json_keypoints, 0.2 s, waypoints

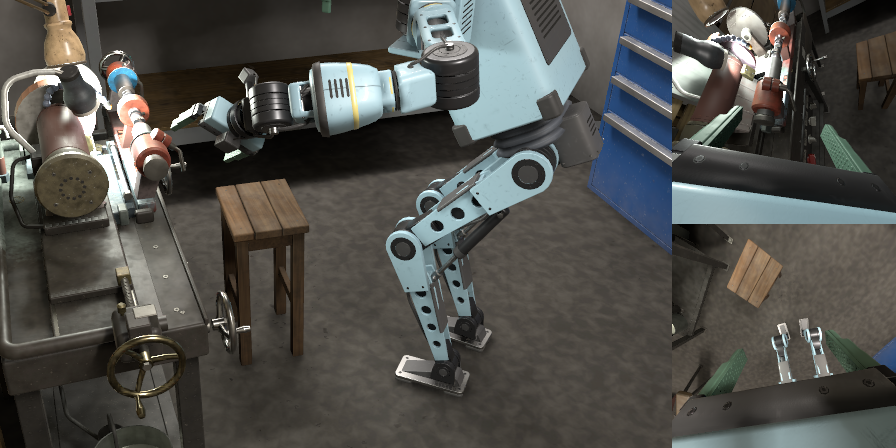R 365 24 994, 0 0 -100, 0 -100 0, 110. L 333 673 911, 80 -21 -57, -58 -52 -63, 110. Camera -466 1861 1615, 34 -78 -53, -91 -42 3
{"right": {"points": [364.9, 24.4, 1114.4, 364.7, 89.5, 994.4, 364.7, -40.5, 994.3]}, "left": {"points": [237.4, 697.7, 979.5, 294.9, 639.6, 870.3, 370.7, 706.5, 951.9]}}

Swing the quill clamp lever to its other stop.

{"done": true}
